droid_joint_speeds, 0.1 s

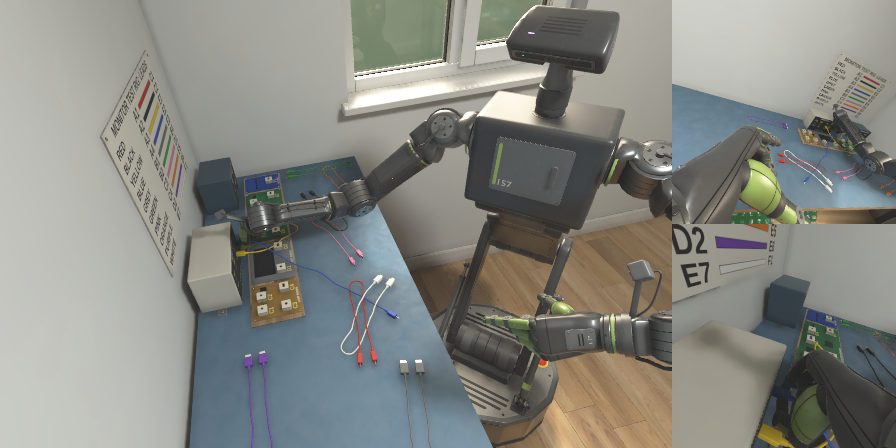R joints 30 38 14 64 -19 -94 109, 419 -703 64, 27 -30 -91, -72 -69 1, 1, tips 18 35 107, 18 57 110, 6 45 63, -10 43 56, -22 42 51. L joints 67 53 -60 100 126 -55 18, 448 81 288, -49 -71 -50, -82 57 0, 72, tips 15 12 123, 15 -106 124, 6 -43 75, -10 -40 66, -22 -39 60. Torso joints 426. Base. Camera 976 111 898, -60 -47 -65, -56 83 -9

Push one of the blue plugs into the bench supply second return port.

[0.03, 0.00, -0.02, -0.05, -0.01, 0.02, 0.00, 1.00, -0.010, -0.076, 0.035, -0.015, 0.080, 0.040, 0.000, 0.000, 0.000, 0.000, 0.000, 0.000, 0.000, 0.000, 0.000, 0.00, -0.01, 0.00, -0.01, 0.00, 0.00, 0.00, 0.25, 0.000, 0.000, 0.000, 0.000, 0.000, 0.000, 0.000, 0.000, 0.000, 0.000, 0.000, 0.000, 0.000, 0.000, 0.000, 0.000, 0.000, 0.000, 0.00]
